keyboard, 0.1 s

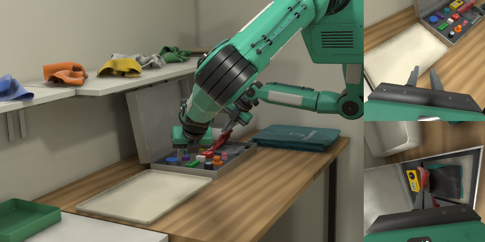R 156 489 2016, -52 81 27, 71 58 -39, 2. L -4 433 1477, -18 76 62, 98 9 18, 30. Base. Camera 585, -1 21 98, 100 4 0

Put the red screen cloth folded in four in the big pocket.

R> d3 f2 s2 x2
